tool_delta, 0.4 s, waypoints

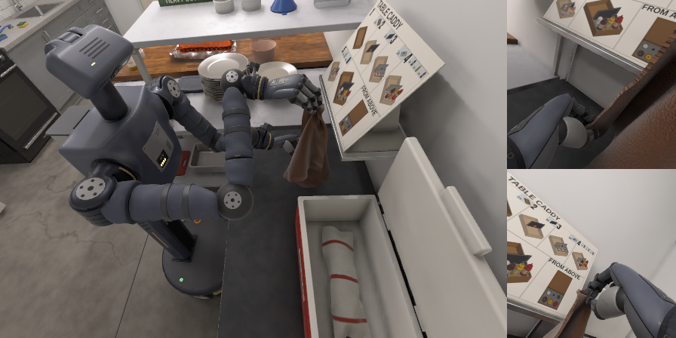R 126 407 534, 69 71 -16, 69 -71 -16, 2, tips 11 41 123, 21 57 126, 4 58 126, -13 50 121, -28 53 110. L 128 670 571, 64 53 -56, -66 0 -75, 0, tips 15 -38 125, 22 -51 126, 4 -50 125, -13 -47 122, -27 -49 110. Base. Camera 848, -7 78 62, 100 9 0

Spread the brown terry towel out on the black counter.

R498488510502505494498t506517494i499488495m500492497r500501500l500501500 L504481478500495517500t503474489i498514494m500507496r500500500l500499500 B500500500
